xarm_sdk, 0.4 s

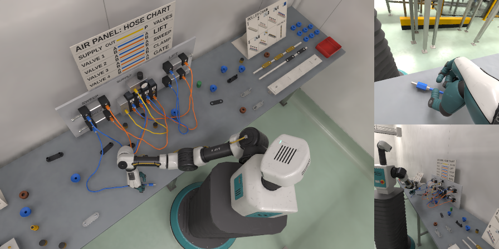R 461 -85 888, -44 0 -90, -1 100 0, 6, tips 18 32 106, 18 62 107, 6 44 73, -10 40 65, -21 39 59. Base. Camera 382 215 2301, -9 -43 -90, -99 -3 11
arm.set_servo_cartesian([461.5, -84.6, 888.2, 179.8, -26.1, -179.4])
arm.set_gripper_position(53)
arm.move_thumb(17.8, 31.8, 105.5)
arm.move_index(18.1, 61.8, 106.6)
arm.move_middle(6.4, 43.9, 73.1)
arm.move_ring(-10.1, 40.1, 64.8)
arm.move_little(-21.3, 39.2, 58.6)
base.move(0.0, 0.0, 0.0)

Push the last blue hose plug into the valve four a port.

arm.set_servo_cartesian([448.8, -84.0, 858.3, 179.7, -26.1, -176.9])
arm.set_gripper_position(78)
arm.move_thumb(17.8, 30.0, 107.0)
arm.move_index(18.1, 63.8, 107.6)
arm.move_middle(5.6, 43.9, 74.2)
arm.move_ring(-10.1, 40.1, 65.8)
arm.move_little(-21.1, 39.9, 59.5)
base.move(0.1, 0.1, 0.0)
